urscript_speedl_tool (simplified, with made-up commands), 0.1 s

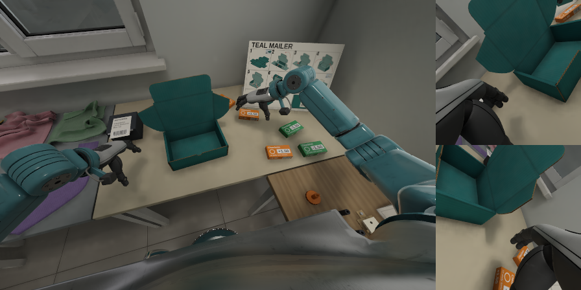R 146 434 461, 4 99 15, -89 -3 46, 96, tips 15 -20 119, 21 113 120, 4 114 121. L -282 427 213, 5 100 0, 2 0 -100, 96, tips 16 12 123, 21 -106 124, 4 -106 125. Base. Head -13 56. Camera 544, 0 83 56, 100 0 0

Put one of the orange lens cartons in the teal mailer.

right: speedl(in_tool([-0.106, -0.018, 0.029, -0.11, -0.34, -0.54]), a=5)
right: rq_move(0)
right: set_thumb([0.000, 0.030, 0.020])
right: set_index([0.000, 0.010, -0.005])
right: set_middle([0.000, 0.000, 0.000])
left: speedl(in_tool([0.000, 0.000, 0.000, 0.00, 0.00, 0.00]), a=5)
left: rq_move(0)
left: set_thumb([0.000, 0.000, 0.000])
left: set_index([0.000, 0.000, 0.000])
left: set_middle([0.000, 0.000, 0.000])
set_base([0.000, 0.000, 0.00])
set_head([0.00, 0.00])
